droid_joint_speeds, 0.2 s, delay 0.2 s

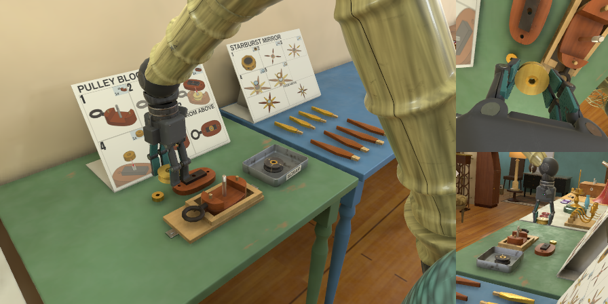R joints 156 -13 -22 109 -155 55 -104, 670 -319 111, 0 0 -100, -96 30 0, 55. Torso joints 392. Camera 255 269 569, 35 -79 -50, -92 -40 -1

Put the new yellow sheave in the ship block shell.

[0.20, 0.01, -0.26, 0.37, -0.01, -0.08, -0.36, 0.59, 0.001]
